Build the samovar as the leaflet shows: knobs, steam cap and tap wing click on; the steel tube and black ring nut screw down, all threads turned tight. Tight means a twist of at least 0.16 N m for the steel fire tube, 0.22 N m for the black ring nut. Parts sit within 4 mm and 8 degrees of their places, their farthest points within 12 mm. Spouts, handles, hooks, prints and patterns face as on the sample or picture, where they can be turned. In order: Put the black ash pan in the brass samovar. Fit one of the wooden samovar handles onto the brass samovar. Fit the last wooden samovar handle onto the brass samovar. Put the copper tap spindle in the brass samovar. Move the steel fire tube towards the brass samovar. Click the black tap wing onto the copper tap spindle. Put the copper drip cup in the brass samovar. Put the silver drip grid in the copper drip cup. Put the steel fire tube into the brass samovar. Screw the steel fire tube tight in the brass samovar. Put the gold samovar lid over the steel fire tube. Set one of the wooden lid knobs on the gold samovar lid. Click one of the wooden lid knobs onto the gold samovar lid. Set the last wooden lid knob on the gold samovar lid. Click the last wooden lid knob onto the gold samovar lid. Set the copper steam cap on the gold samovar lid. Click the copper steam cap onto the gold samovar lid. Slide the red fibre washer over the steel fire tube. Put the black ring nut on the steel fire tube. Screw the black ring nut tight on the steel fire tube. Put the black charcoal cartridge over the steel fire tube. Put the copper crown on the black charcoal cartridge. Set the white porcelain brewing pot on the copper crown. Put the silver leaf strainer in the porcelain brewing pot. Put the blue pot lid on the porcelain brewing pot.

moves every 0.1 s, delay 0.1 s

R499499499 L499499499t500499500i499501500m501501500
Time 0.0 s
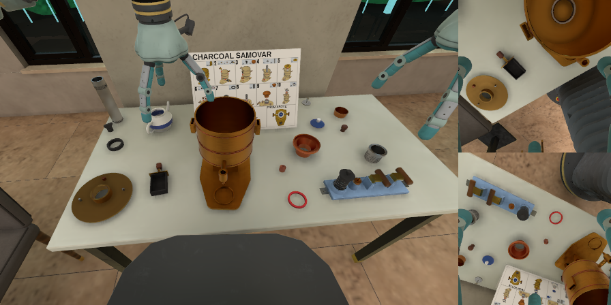C547 R583551325500600500400500498142t500418647i571541647m429541647e628517277 L469564350500600500600500502142t500582647i571459647m429459647e412513309

R498500497 L498500499500499500500t500491500i492505500m508505500
R497502494 L496502499500497500500t500488500i490506500m510506500
R495507487500499500500 L492506500500493500500t500489500i490505500m510505500
R493512479500498500500 L488510500500489500500t500492500i491505500m509505500
R490518471500497500500 L484515501500484500500t500494500i490505500m510505500
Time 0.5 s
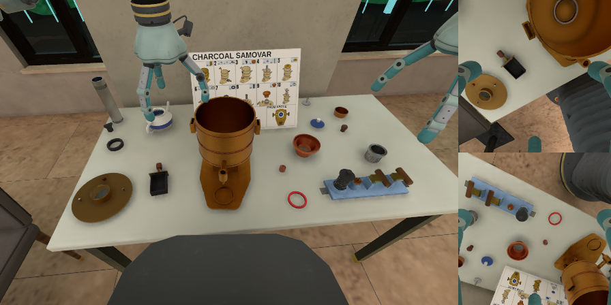C547 R583552323500600500400500498142t500418647i571541647m429541647e628518276 L468565351500600500600500506125t500570647i561465647m439465647e412514309

R488523464500496500500 L481519501500481500500t500495500i490506500m510506500
R488524463500496500500 L480521501500479500500t500495500i491506500m509506500
R489522466500497500500 L479522501500478500500t500493500i490506500m510506500
R491516474500498500500 L479522501501478500500t500492500i490506500m510506500
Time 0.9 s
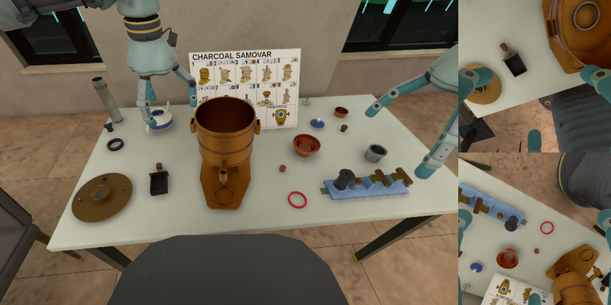C547 R580559314500600500400500494142t500418647i571541647m429541647e633524273 L463570351500600500597500524105t500564647i551471647m449471647e406519309

R493511482500498500500 L479523501501478500500t500492500i490506500m510506500
R496506489 L480523502501478500500t500492500i490506500m510506500
L481523502500478500500t500491500i489506500m511506500
R499499498 L481523503500478500500t500492500i489506500m511506500
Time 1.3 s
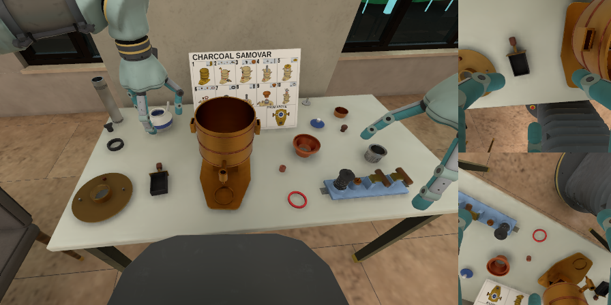C547 R577565305500600500400500491142t500418647i571541647m429541647e635527271 L455579352500600500586500550081t500554647i539478647m461478647e400525308

L482524504500478500500t500489500i490505500m510505500
L482524505500478500500t500488500i495503500m505503500
L484524506500478500500t500488500i497502500m503502500
L485524506500478500500t500497499i497502499m503502499
